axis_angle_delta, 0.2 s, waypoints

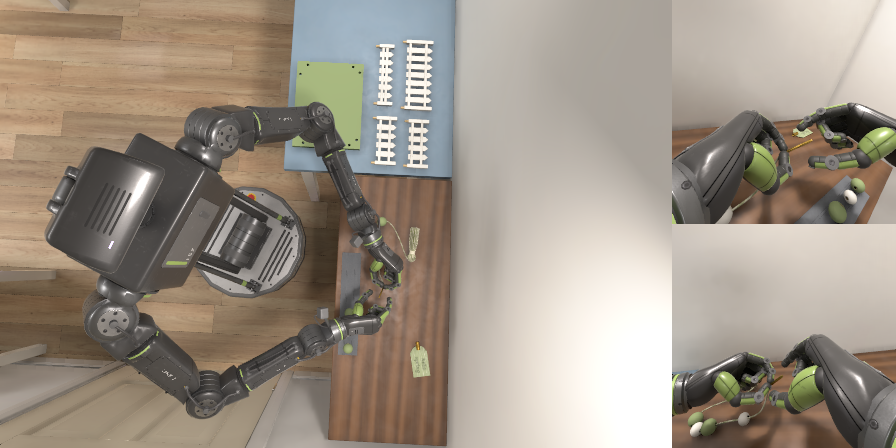R 564 64 132, 10 81 -58, 94 11 31, 26, tips 15 18 125, 15 75 126, 6 43 73, -10 40 65, -22 40 58. L 570 92 97, 29 -81 -50, -95 -20 -23, 0, tips 17 -38 106, 19 -51 108, 7 -45 63, -10 -43 56, -22 -42 51. Base. Camera 415 82 1263, -5 10 -99, 89 46 0

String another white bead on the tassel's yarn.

right position: -0.2 -0.8 0.4; rotation: -0.29 0.44 0.85 0.3; gripper: 2.6; thumb: 0.0 0.0 0.0; index: 0.0 0.0 0.0; middle: 0.0 0.0 0.1; ring: 0.0 0.0 0.0; little: 0.1 -0.1 0.2
left position: 0.1 1.2 0.0; rotation: 0.61 0.12 0.78 0.2; thumb: 0.2 -0.8 -0.4; index: 0.2 0.9 -0.6; middle: 0.0 0.1 0.1; ring: 0.0 0.0 0.0; little: 0.1 0.1 0.1
base: 0.0 0.0 0.0
